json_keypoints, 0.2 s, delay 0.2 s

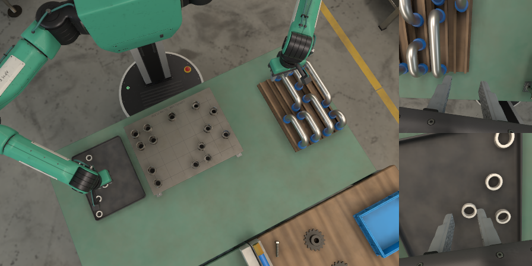R 583 -328 901, 0 -1 -100, 14 -99 1, 35. L 434 441 1078, 0 0 -100, 0 -100 0, 42. Base. Camera 784 20 2081, -23 7 -97, 32 95 -1
{"right": {"points": [583.9, -327.1, 1021.2, 579.5, -300.5, 901.1, 587.3, -355.3, 901.4]}, "left": {"points": [434.7, 440.8, 1197.9, 434.3, 409.6, 1078.0, 434.4, 471.5, 1077.8]}, "base": [0.0, 0.0, 0.000]}

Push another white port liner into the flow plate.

{"right": {"points": [583.3, -332.0, 1015.4, 578.8, -305.8, 895.2, 586.6, -360.6, 895.7]}, "left": {"points": [434.9, 441.5, 1197.2, 434.5, 410.2, 1077.2, 434.6, 472.2, 1077.1]}}
